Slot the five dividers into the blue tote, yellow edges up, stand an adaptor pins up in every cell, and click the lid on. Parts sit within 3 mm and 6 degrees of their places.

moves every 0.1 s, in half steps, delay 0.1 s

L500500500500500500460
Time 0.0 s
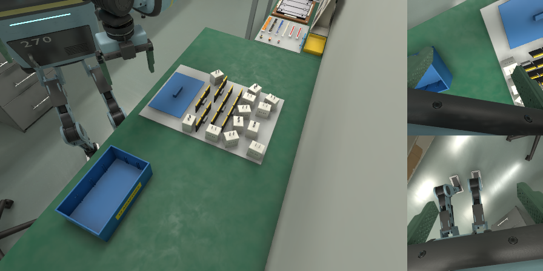C554 R360609380500600499412500452110e292568349 L455615384500600500588500548110e494573449

R489500499500502500500 L506502500500496500460
R473500496500506500500 L514504504500488500460
R451500492500510500500 L524508506500478500460
R433500489500514500500 L533512508500470500460
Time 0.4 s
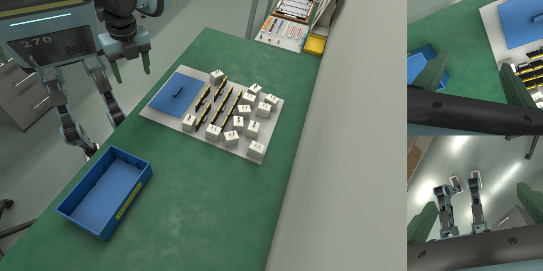C554 R356609379500600499411500455110e289569350 L457616384500600500585500553064e494573450

R420500487500518500500 L539514509500466500470
R412500486500520500500e402530542 L540514510500464500500
R415500486500518500500e404532548 L542516512500464500500
R420500487500516500500 L542516512500464500500
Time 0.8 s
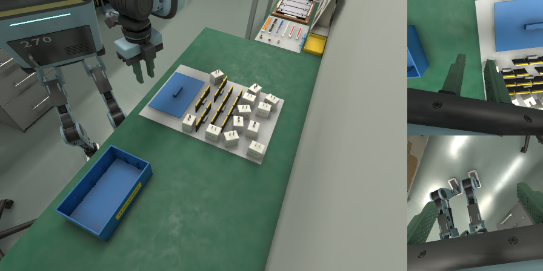C554 R338609376500600499405500468110e270575356 L465619386500600500568500573027e497575455

R436500489500514503500 L543516510500462500500
R454500492500510503500 L543516510500462500500
R475500495500506500500 L543516510500464500500
L540514510500464500500e507500523
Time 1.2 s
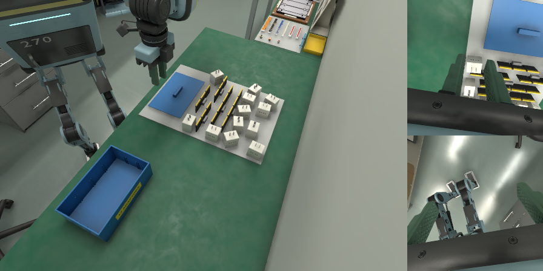C554 R326609374500600499403500476110e256582365 L474623389500600500545500589027e500578460

L542514509500462500500
L542514509500462500500
R500500500 L543516510500464500500
L542516512502464499500
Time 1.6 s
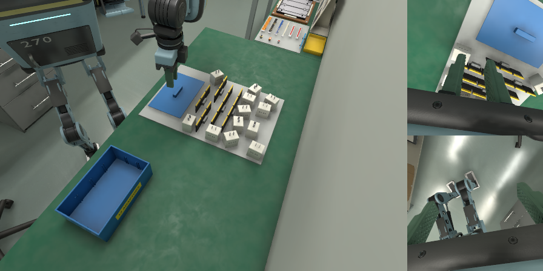C554 R325609374500600499403500477110e255583366 L484626391500600500518500598027e501579465

L542516512502464499500
L543514510499462498500
L542514509499462498500
L540514510500464500500
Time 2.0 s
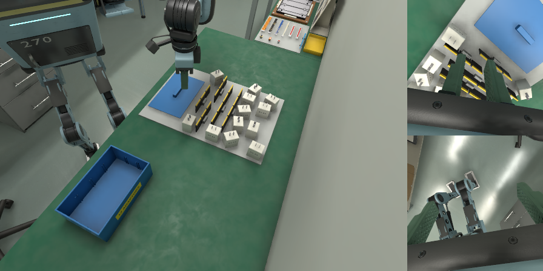C554 R325609374500600499403500477110e255583366 L493629394500600500490500599027e503581469

L540516510500464500500
L543516510500464500500
L543516510500464500500e502500512
L542516512500464500500
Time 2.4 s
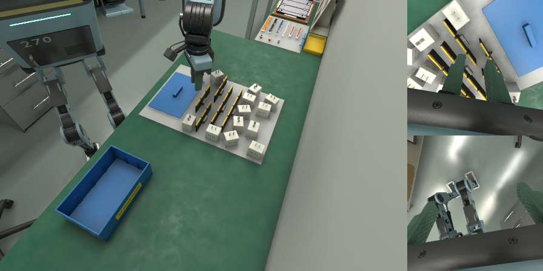C554 R325609374500600499403500477110e255583366 L502633396500600501463500593027e504583472

L540514510500462500500
L542514509500462500500
L542514509500464500500
L542516512500464500500
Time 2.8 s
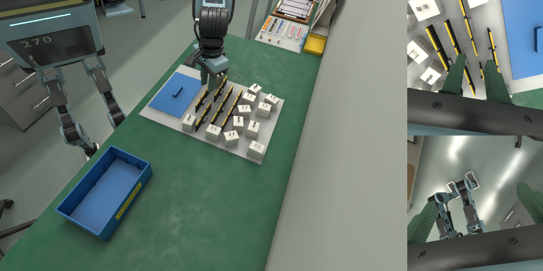C554 R325609374500600499403500477110e255583366 L511636398500600501439499579027e504584475

L542516512499464498500
L543514510499464498500
L540514510500464500500
L539514509500466500500
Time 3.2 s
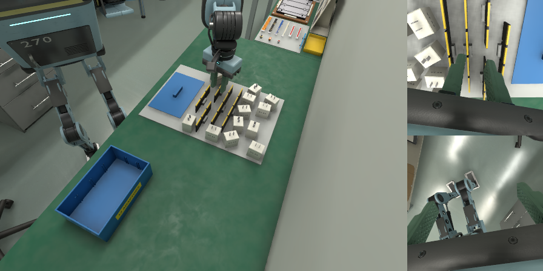C554 R325609374500600499403500477110e255583366 L520639401500600500419500559027e505586476

L532512507500472500500
L524508506500480500500
L513504502500488500500
L506502500
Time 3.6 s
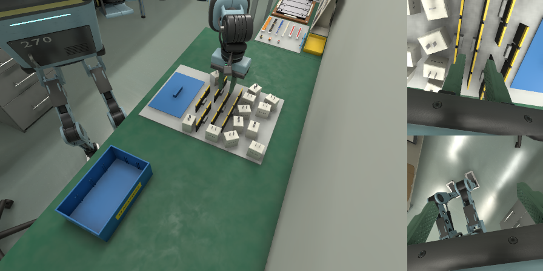C554 R325609374500600499403500477110e255583366 L526641402500600500410500543027e505587476

hold
hold
L498504501500500500487
L497520505
L496540511
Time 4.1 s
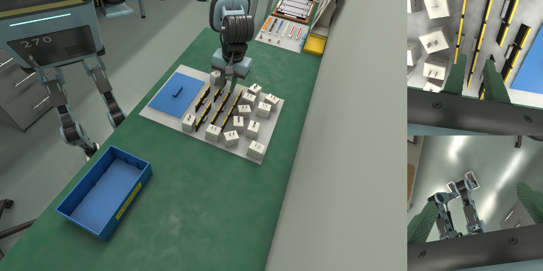C554 R325609374500600499403500477110e255583366 L527642402500600500409500542018e505588476

L495560515502500499500e503516513
L495572515e503518513
R500500500 L495566510e502518506
L498552504
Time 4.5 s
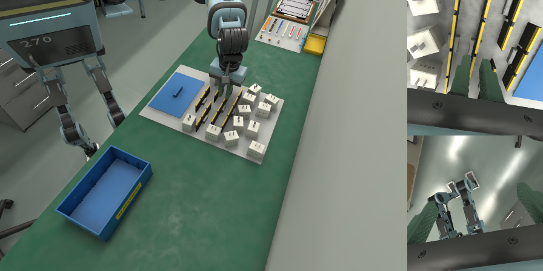C554 R325609374500600499403500477110e255583366 L525654405500600501409500542014e506591479

L500540500
L500532500
L500520500
hold
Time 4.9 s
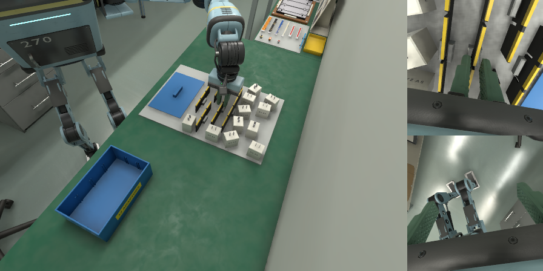C554 R325609374500600499403500477110e255583366 L525663406500600501409500542014e506594479

hold
L500500500500500500486
hold
hold
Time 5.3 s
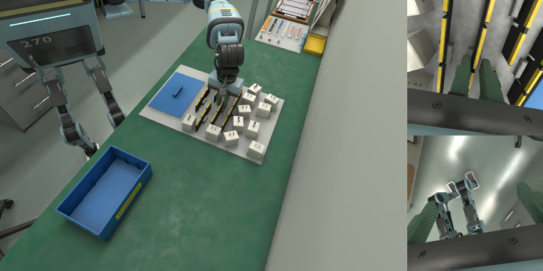C554 R325609374500600499403500477110e255583366 L525664406500600501409500542009e506595479

hold
hold
hold
L497482503
L497462503
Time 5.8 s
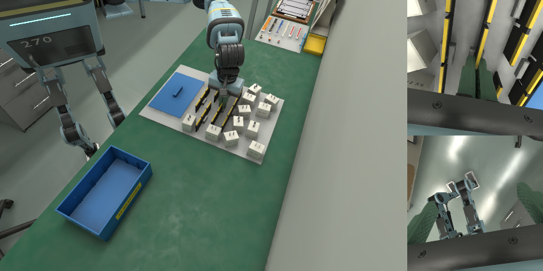C554 R325609374500600499403500477110e255583366 L526664405501600500409501542003e506595479

L496438501
L496424501
L498420501
L501424502e496468501
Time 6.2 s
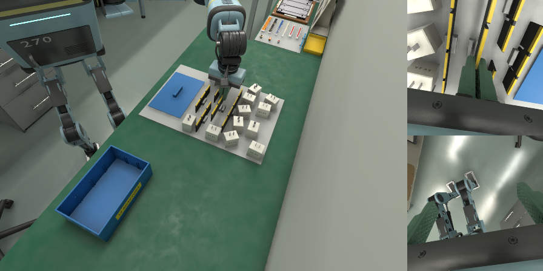C554 R325609374500600499403500477110e255583366 L525652406500600501409500542003e506591480

L500442500e497476497
L500460500e499488496
L502482499e499494498
L500494500
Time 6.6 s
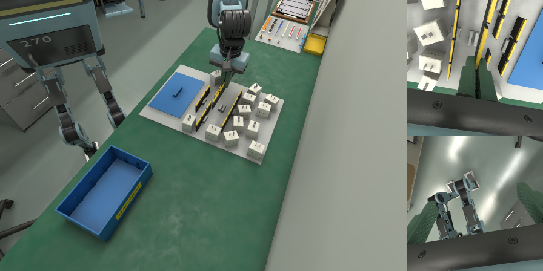C554 R325609374500600499403500477110e255583366 L525639406500600501409500542003e505587480

L500498500
hold
hold
B509498498
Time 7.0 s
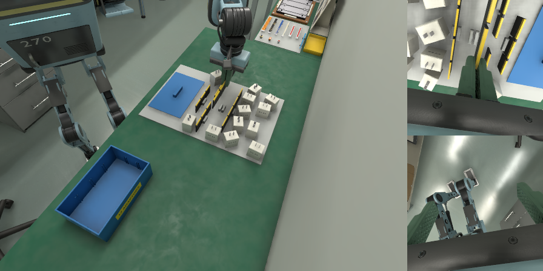C554 R325609374500600499403500477110e255583366 L525638406500600501409500542003e505586480

B524496494
B539493490
R504504489501500502500 B549491488
B553490487
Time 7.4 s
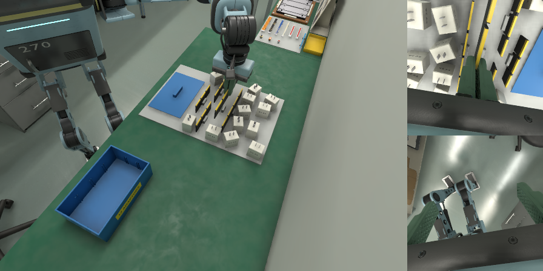C554 R327608364500600499402500479110e256583359 L528638391500600500410500544003e508586469

B550491488
B541493490
B527495493
B511498497
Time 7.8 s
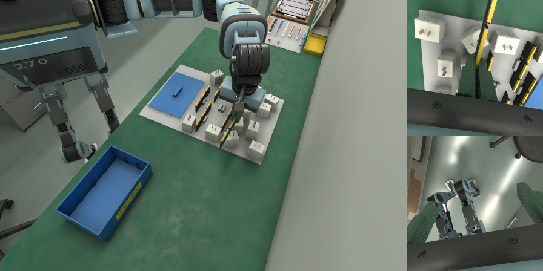C554 R330609344500600500402500482110e259583342 L531639365500600501412500547003e515586443

hold
hold
hold
hold
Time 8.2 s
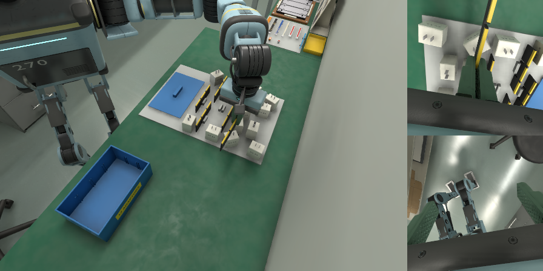C554 R330608345500600499402500482110e259583340 L531638365500600501412500547003e515586439

hold
hold
hold
L480500491
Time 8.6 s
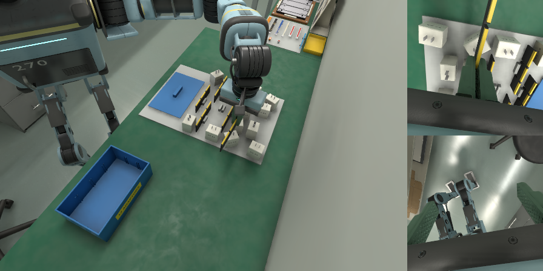C554 R330609344500600499402500482110e259583340 L531638364500600501412500547003e515586439

L457498481500502500500
L433498470500506500500
L415498463500506500500
L405498458500506500500
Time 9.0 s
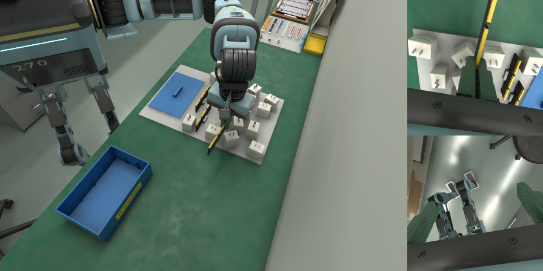C554 R330609344500600499402500482110e259583340 L520638359501600501413500549003e515586437

L403496457500506500500e488486456
L403496457500506503500e484482449
L401496457500506503500e481482446
L401498457500506500500
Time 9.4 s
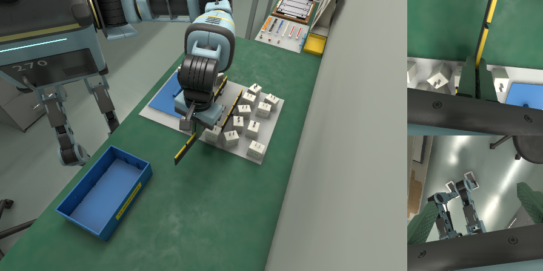C554 R330609344500600499402500482110e259583340 L499638350500600501415500553003e513583427

L401498457500506500500
L402498455499506501500
L402496455499506501500
L402496458500506500500
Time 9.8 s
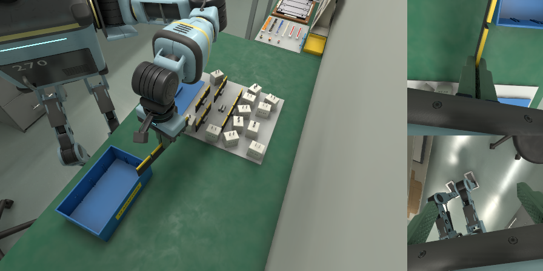C554 R330609344500600499402500482110e259583340 L478637340500600500418500557003e507581414

L401496457500506500500e452486430
L403498457500506500500e449484435
L403496457499506501500
L406496457499506501500
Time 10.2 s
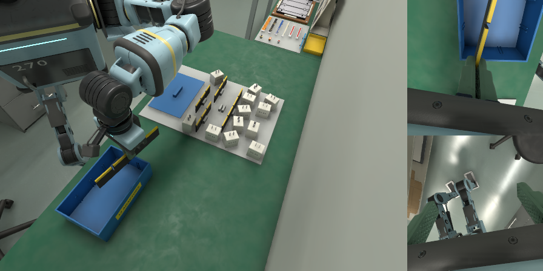C554 R330609344500600499402500482110e259583340 L456636331500600501420500560003e497578399

L413498461500506500500
L431498472
L454500481499502501500
L479500490499502501500
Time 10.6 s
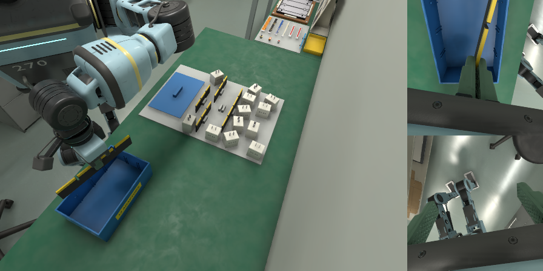C554 R330609344500600499402500482110e259583340 L439636323500600501422500563003e485578387

L494500497
hold
hold
L500518494
L499540490
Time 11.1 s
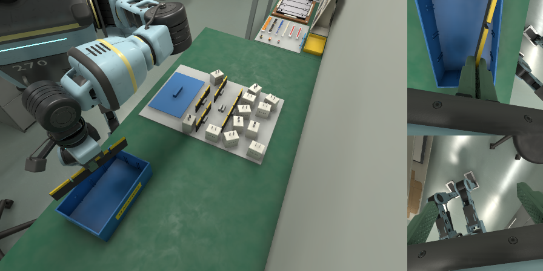C554 R330609344500600499402500482110e259583340 L438636323500600500423500564003e483578385

L497554491
L497554491499498499500
L497544494499492499500
L499530499500484500500e497506497
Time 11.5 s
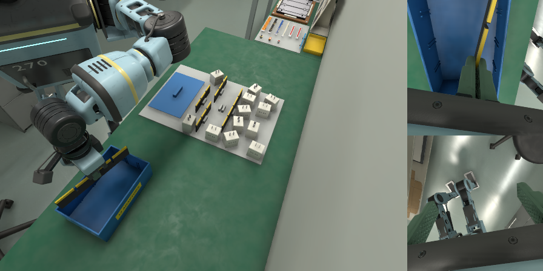C554 R330609344500600499402500482110e259583340 L437646321500600500422500563003e482583383

L500520500500474500500
L500514500500472500500
L500510500500478500500
L500506500500484500500
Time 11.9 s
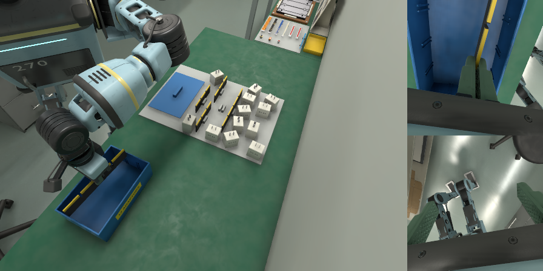C554 R330609344500600499402500482110e259583340 L437651321500600500413500550003e482585382

hold
hold
hold
L500508500500498500500
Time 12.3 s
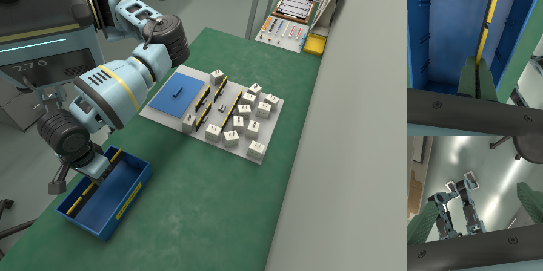C554 R330609344500600499402500482110e259583340 L437652321500600500410500543003e482585382

L500514500
L500518500
L500518500
L500524500
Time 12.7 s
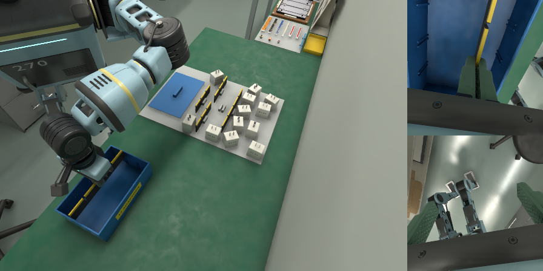C554 R330609344500600499402500482110e259583340 L437655321500600500410500543003e482586382

L501530501
L500534500
L500534500
L500528500
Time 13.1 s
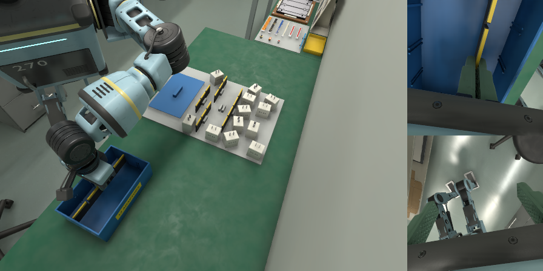C554 R330609344500600499402500482110e259583340 L437662321500600500410500543003e482589381

L501520499
hold
L500504500
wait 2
L500504500499500501511
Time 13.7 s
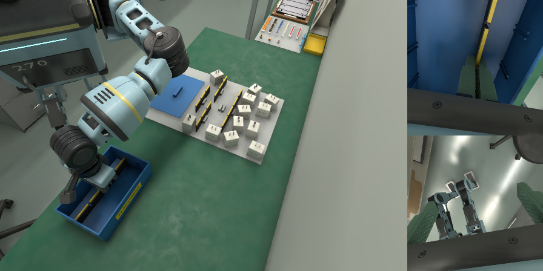C554 R330609344500600499402500482110e259583340 L437665321501600500410500543003e481592381

hold
hold
hold
hold
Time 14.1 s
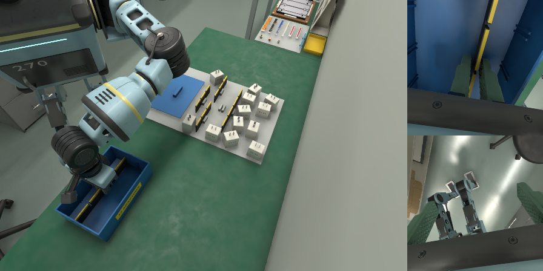C554 R330609344500600499402500482110e259583340 L437665321500600500410500543014e482592381

hold
L500478500
L500454500
L500428500
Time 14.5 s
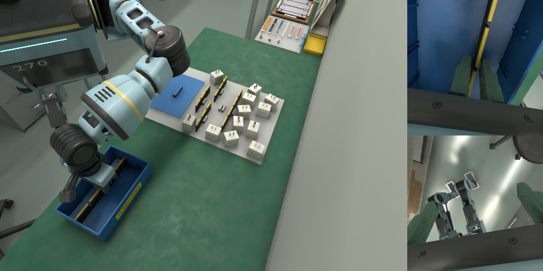C554 R330609344500600499402500482110e259583340 L437662321500600499410500543014e482591382

L503412503
L517410515e512446521
L535420528501500499513e526452533
L557446545e546470548
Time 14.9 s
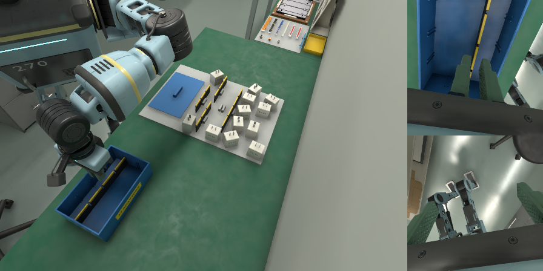C554 R330609344500600499402500482110e259583340 L439644323500600499410500543014e484582384

L572474558e562484565
L581494564
L583500564
L583504564
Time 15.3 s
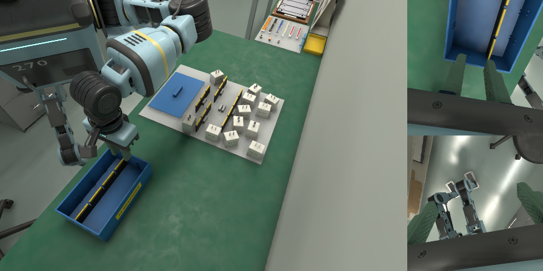C554 R330609344500600499402500482110e259583340 L455639335500600499410500543027e496578398

L585506566
L582506565
L582504565e538506583
L582504565
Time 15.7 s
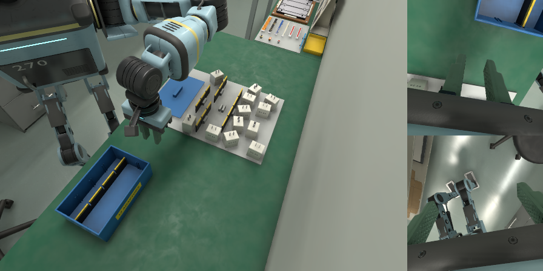C554 R330609344500600499402500482110e259583340 L473640349500600500410500543027e508581416

L582504565
L582506565
L582506563
L583504564
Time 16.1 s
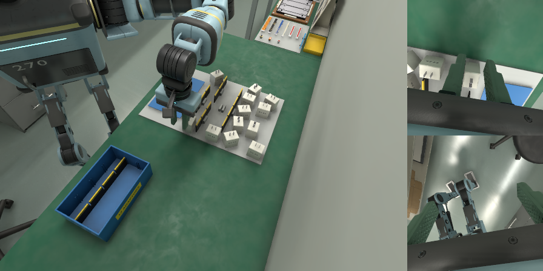C554 R330609344500600499402500482110e259583340 L491641364500600500409500543027e514584435

L582504565e507516582
L582506565501498499500
L582504565
L582506565
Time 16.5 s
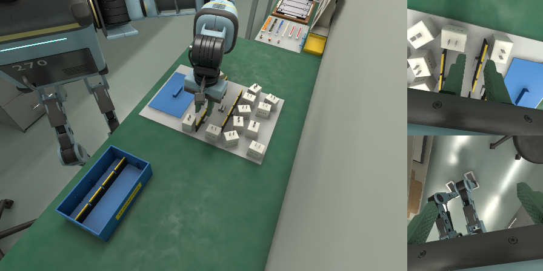C554 R330609344500600499402500482110e259583340 L509642378500600500409500542027e516588453

L582506563
L578504561
L572502558
L557504545
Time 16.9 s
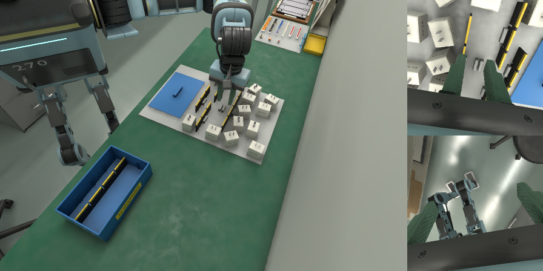C554 R330609344500600499402500482110e259583340 L527643392500600500409500542027e515594466

L539502529
L518500513
L506500503
hold
